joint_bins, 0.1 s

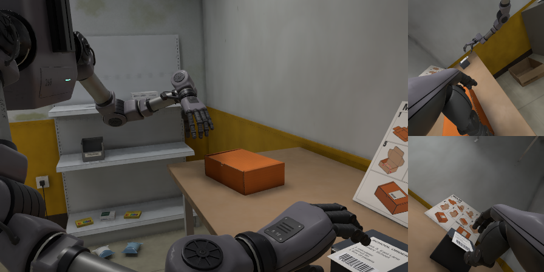R joints 16 36 55 -47 48 75, 611 -442 117, 68 35 -64, 57 30 77, 50, tips 15 14 125, 23 79 125, 5 79 125, -14 80 122, -35 80 110. L joints 8 45 104 -93 83 122, 411 255 154, 6 -16 -98, -30 94 -17, 96, tips 15 12 123, 26 -104 125, 5 -106 125, -16 -106 122, -40 -102 103. Torso joints 482. Base. Camera 435 -883 387, 1 98 -21, 100 -2 -5

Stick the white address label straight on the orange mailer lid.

133 124 119 126 131 123 133 128 128 128 128 128 128 128 128 128 128 128 128 128 128 128 128 128 128 128 128 128 255 128 128 128 128 128 128 128 128 128 128 128 128 128 128 128 128 128 128 128
